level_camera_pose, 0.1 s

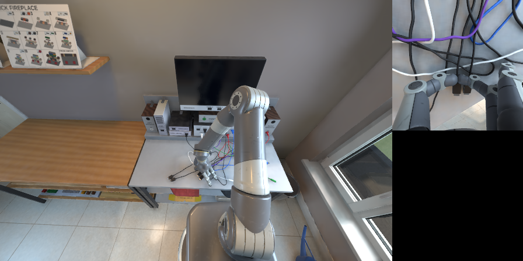R 44 906 425, 5 100 1, 70 -2 -71, 0, tips 0 -12 158, 30 104 173, 0 9 161, -30 102 173. Base. Camera 920, 0 74 68, 100 0 0
R511726356505600501570498429000t500500500i500500500m500500500r500500500 B500500500

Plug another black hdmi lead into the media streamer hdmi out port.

R510722357504600502568499427000t500513491i500504497m500478485r500494502
